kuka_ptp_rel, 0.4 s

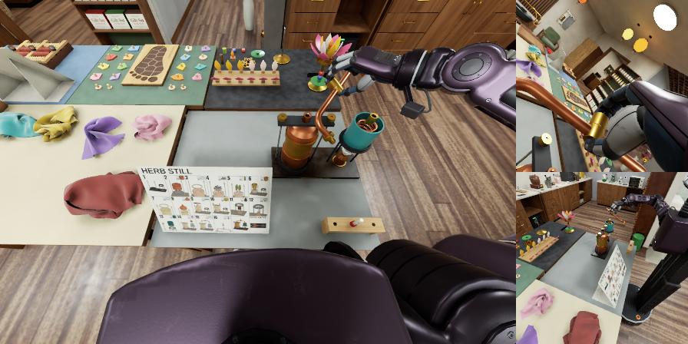R joints 117 85 -112 118 125 -27 -39, 470 -218 463, 43 36 -83, 50 67 55, 30, tips 12 17 104, 19 60 105, 5 60 105, -8 36 47, -18 35 42. Torso joints 777. Base. Camera 113 -11 720, 48 -3 -88, -7 -100 0

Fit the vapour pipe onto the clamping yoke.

PTP_REL {A1 -0.24, A2 -0.43, A3 -0.07, A4 -0.51, A5 0.46, A6 0.14, A7 -0.47}
GRIP(15.6)
SET_base({forward -33.5, left -8.5, turn_left -5.34})
